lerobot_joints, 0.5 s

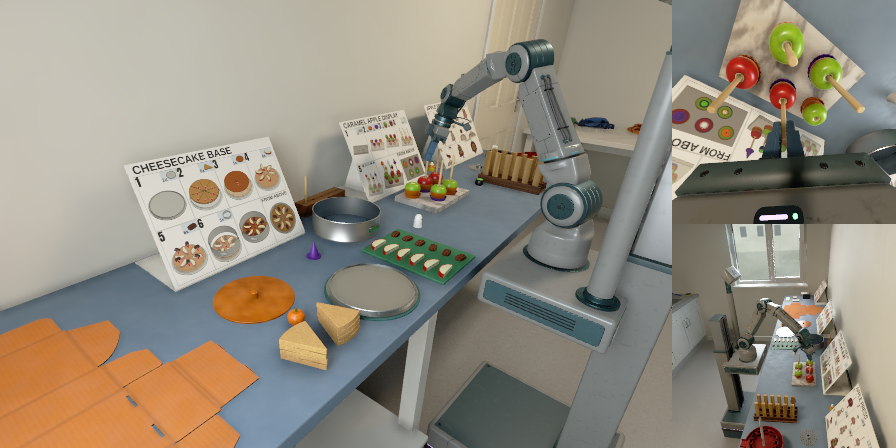R joints 9 26 -20 94 27 58 -80, 584 -169 148, 21 17 -96, -64 77 0, 7. Torso joints 481. Base. Camera -162 1148 544, 61 -68 -42, -73 -68 3
{"j1.pos": 9.0, "j2.pos": 26.3, "j3.pos": -19.6, "j4.pos": 93.6, "j5.pos": 27.3, "j6.pos": 57.9, "j7.pos": -80.1, "grip.pos": 6, "t1.pos": 480.8, "forward.pos": 0.0, "left.pos": 0.0, "turn_left.pos": 0.0}

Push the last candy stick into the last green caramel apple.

{"j1.pos": 8.9, "j2.pos": 25.7, "j3.pos": -19.8, "j4.pos": 92.6, "j5.pos": 26.8, "j6.pos": 59.2, "j7.pos": -79.3, "grip.pos": 20, "t1.pos": 480.9, "forward.pos": 0.0, "left.pos": 0.0, "turn_left.pos": 0.0}
